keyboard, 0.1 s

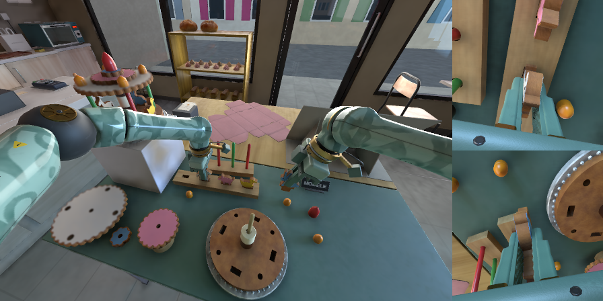R 184 376 297, -31 95 9, -29 -1 -96, 12. L -84 480 405, 0 100 0, -21 0 -98, 12. Base. Head 0 41. Camera 535, 0 66 75, 100 0 0

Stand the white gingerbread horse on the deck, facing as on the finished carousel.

R> a5 f4 s2 e1 x4 L> r5 w1 x4
